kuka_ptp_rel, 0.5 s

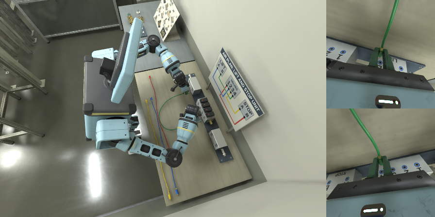R joints 89 32 -68 96 -124 88 -126, 585 -156 56, 33 4 -94, -6 100 3, 14. L joints 116 25 -104 96 -108 66 -100, 570 79 61, 35 -9 -93, -5 99 -12, 14. Torso joints 439. Base. Camera 247 -503 1084, 10 42 -90, 98 -21 1

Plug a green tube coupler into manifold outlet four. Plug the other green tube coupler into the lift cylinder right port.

R: PTP_REL {A1 0.63, A2 0.02, A3 0.26, A4 -1.80, A5 0.63, A6 -0.44, A7 -1.65}
R: GRIP(0.0)
L: PTP_REL {A1 -0.11, A2 0.58, A3 0.08, A4 -1.07, A5 0.47, A6 -0.43, A7 -1.70}
L: GRIP(0.0)
